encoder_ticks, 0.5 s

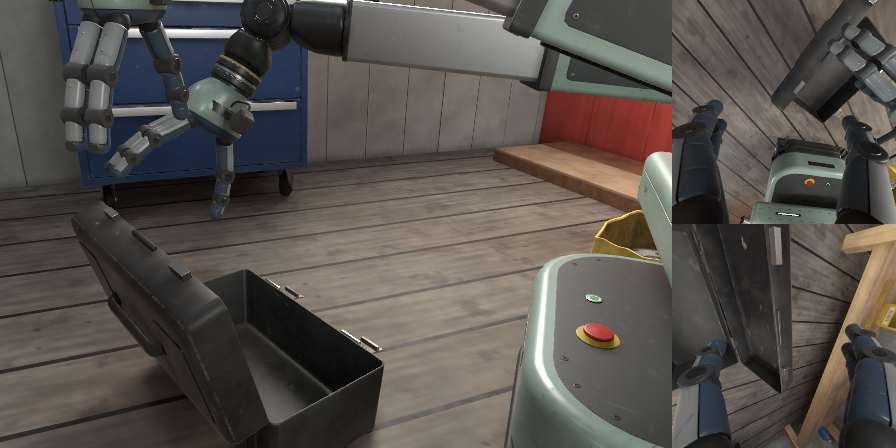R joints -19 94 217 21 -66 -46, 733 149 397, 33 46 -82, 38 74 56, 126, tips 0 -75 145, 12 75 146, -12 74 147. L joints 9 108 234 0 -108 89, 664 267 512, 0 0 -100, 14 -99 0, 126, tips 0 75 145, 12 -74 147, -12 -74 147. Torso joints 42. Camera 300 659 613, 35 -86 -38, -92 -38 3
1832,3120,217,2285,1295,1524,126,0,-75,145,12,75,146,-12,74,147,2150,3280,234,2049,816,3060,126,0,75,145,12,-74,147,-12,-74,147,42

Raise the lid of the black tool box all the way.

1838,3132,212,2286,1279,1522,126,0,-75,145,12,74,147,-12,74,147,2150,3280,234,2048,816,3060,126,0,75,145,12,-74,147,-12,-74,147,42
